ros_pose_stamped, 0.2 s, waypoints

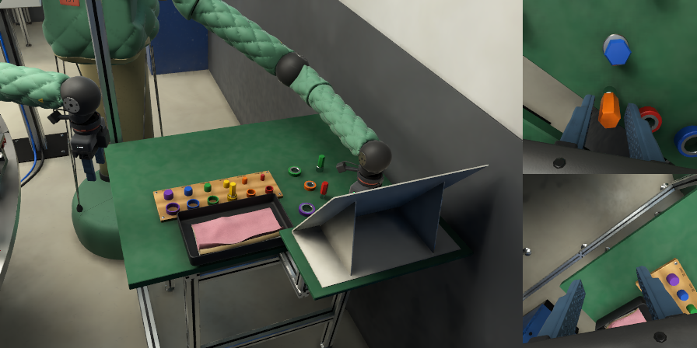R 776 136 1012, 0 0 -100, -99 12 0, 59. L 745 870 827, 0 0 -100, -69 73 0, 35. Base. Camera 1693 437 1771, -76 10 -64, 7 99 7
right_pose: {position: {x: 0.7760, y: 0.1361, z: 1.0116}, orientation: {x: -0.664, y: 0.747, z: 0.001, w: 0.002}}
right_gripper: {position: 0.0593}
left_pose: {position: {x: 0.7454, y: 0.8704, z: 0.8267}, orientation: {x: -0.370, y: 0.929, z: -0.001, w: 0.002}}
left_gripper: {position: 0.0349}
base: {forward: 0.0000, left: 0.0000, turn_left: 0.000}

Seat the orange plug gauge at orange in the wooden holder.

right_pose: {position: {x: 0.7756, y: 0.1358, z: 1.0120}, orientation: {x: -0.661, y: 0.751, z: 0.001, w: -0.003}}
left_pose: {position: {x: 0.7460, y: 0.8705, z: 0.8204}, orientation: {x: -0.375, y: 0.927, z: 0.001, w: 0.001}}
left_gripper: {position: 0.0304}
